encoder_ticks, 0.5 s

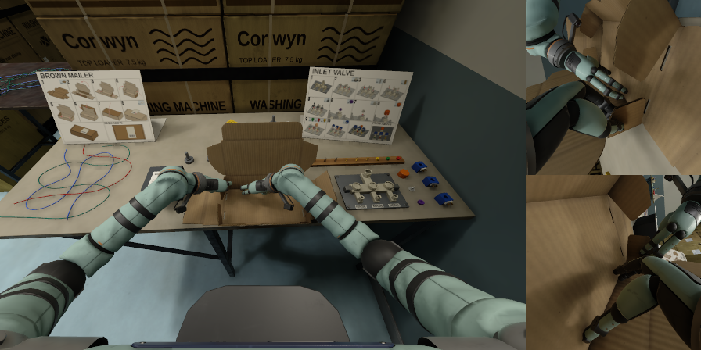R joints 33 12 -37 83 61 -64 -43, 489 22 892, 47 4 -88, -2 100 3, 81, tips 13 -10 103, 19 90 104, 4 90 105. L joints 23 39 -31 104 70 -57 -50, 482 142 934, 61 1 -79, -1 100 0, 0, tips 10 -34 104, 18 -43 106, 3 -44 104. Torso joints 355. Base. Head 0 49. Camera 81 0 1482, 64 0 -77, 0 -100 0
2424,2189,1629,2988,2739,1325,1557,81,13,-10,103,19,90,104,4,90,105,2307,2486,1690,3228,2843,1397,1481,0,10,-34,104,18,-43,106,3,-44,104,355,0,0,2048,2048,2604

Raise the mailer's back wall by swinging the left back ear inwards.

2428,2184,1624,2967,2723,1325,1559,73,15,-6,104,20,73,108,4,90,105,2280,2482,1692,3238,2810,1431,1451,0,19,-62,89,16,-23,95,4,-37,101,355,0,0,2048,2048,2604
